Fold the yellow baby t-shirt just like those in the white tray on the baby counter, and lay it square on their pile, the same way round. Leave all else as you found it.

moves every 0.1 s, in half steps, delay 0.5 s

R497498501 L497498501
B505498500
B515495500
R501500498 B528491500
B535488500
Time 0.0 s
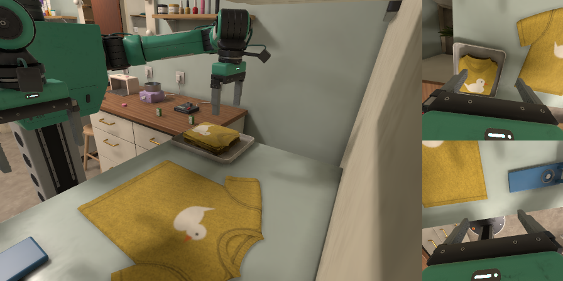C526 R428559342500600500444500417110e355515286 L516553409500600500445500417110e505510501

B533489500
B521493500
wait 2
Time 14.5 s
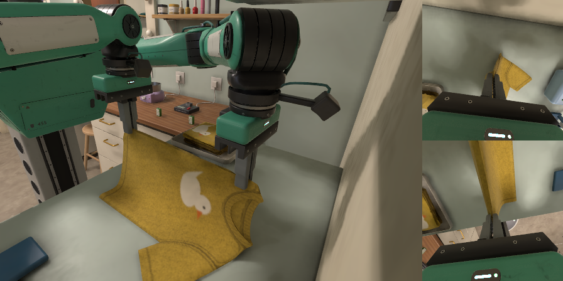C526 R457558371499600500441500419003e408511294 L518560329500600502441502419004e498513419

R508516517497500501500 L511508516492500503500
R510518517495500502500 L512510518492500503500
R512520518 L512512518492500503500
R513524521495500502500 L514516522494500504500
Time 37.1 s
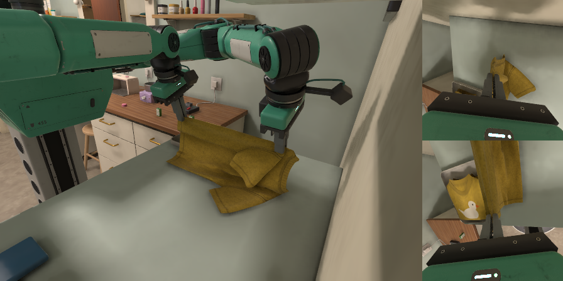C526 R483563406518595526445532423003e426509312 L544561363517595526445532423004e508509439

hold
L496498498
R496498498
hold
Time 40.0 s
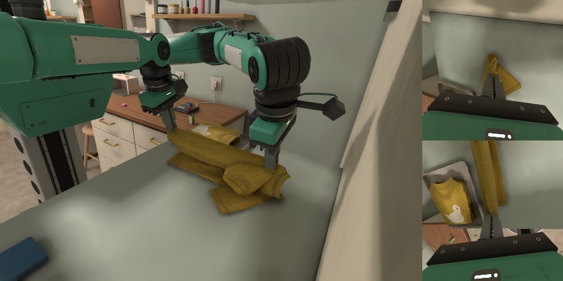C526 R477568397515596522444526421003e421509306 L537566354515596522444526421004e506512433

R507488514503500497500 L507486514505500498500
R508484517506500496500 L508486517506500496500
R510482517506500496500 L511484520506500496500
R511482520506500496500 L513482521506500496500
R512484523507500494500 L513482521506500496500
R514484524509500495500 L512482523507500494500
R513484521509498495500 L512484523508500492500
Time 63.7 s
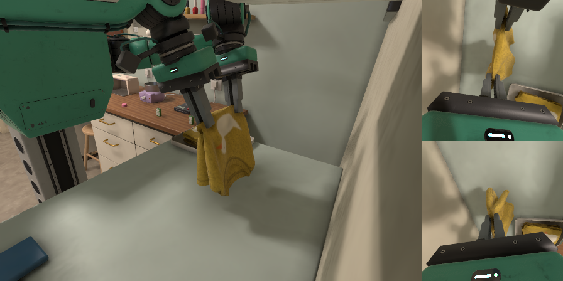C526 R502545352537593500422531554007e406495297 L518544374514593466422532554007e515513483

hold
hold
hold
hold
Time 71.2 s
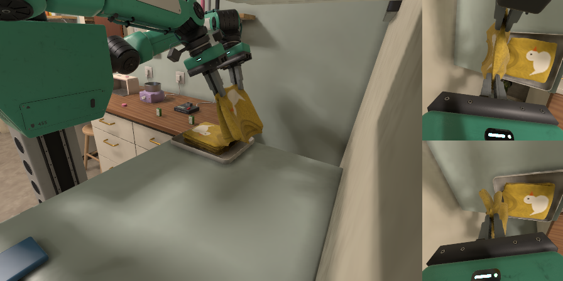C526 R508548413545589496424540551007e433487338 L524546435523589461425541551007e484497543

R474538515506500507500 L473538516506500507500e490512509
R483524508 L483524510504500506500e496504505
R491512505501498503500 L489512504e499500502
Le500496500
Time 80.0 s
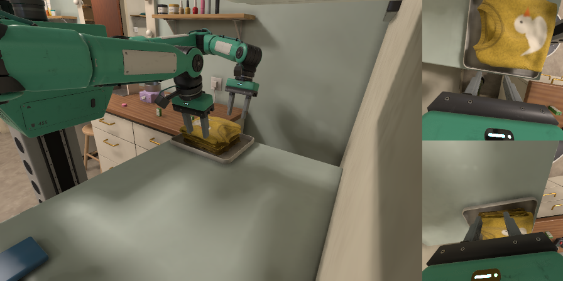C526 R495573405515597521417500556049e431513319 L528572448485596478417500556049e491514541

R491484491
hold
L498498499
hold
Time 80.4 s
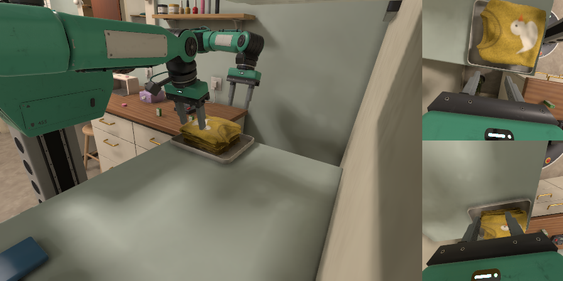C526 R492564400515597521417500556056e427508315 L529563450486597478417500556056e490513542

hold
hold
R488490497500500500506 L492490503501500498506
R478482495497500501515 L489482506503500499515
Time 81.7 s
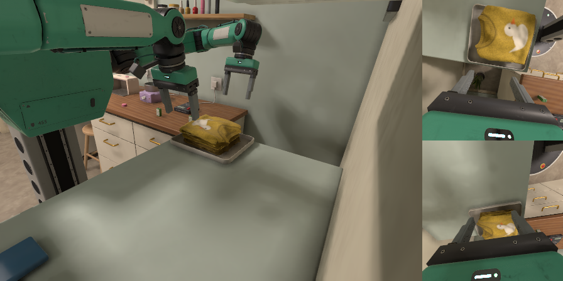C526 R483556397513597519417500556083e422501310 L527554452487597481417500556083e489512544

R475480493 L489478506503500499500
R485488495 L492488503
R492494499
hold
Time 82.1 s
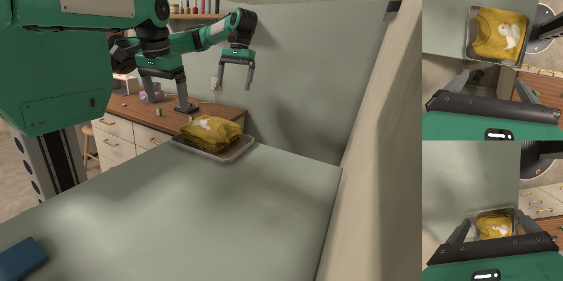C526 R476549395511598516417500556104e417495308 L524548455489598483417500556104e487512545

hold
hold
hold
hold
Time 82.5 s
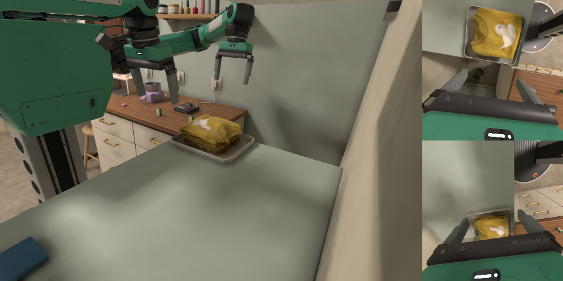C526 R470544393510598515417500556110e415492306 L521543456490598485417500556110e487511545

hold
hold
hold
hold
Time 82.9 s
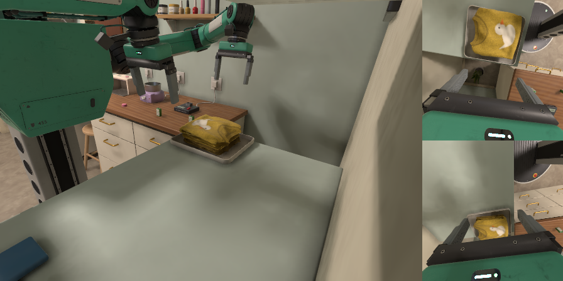C526 R470544393510598515417500556110e415492306 L521543456490598485417500556110e487511545

hold
hold
hold
hold
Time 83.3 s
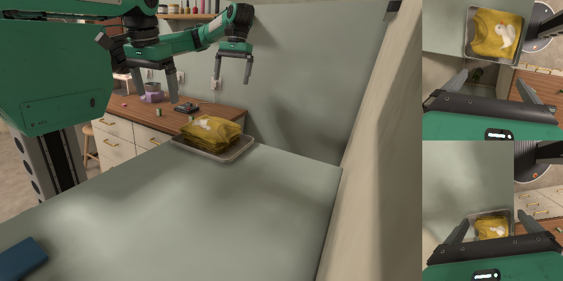C526 R469544393510598515417500556110e415492306 L521543456490598485417500556110e487511545

done
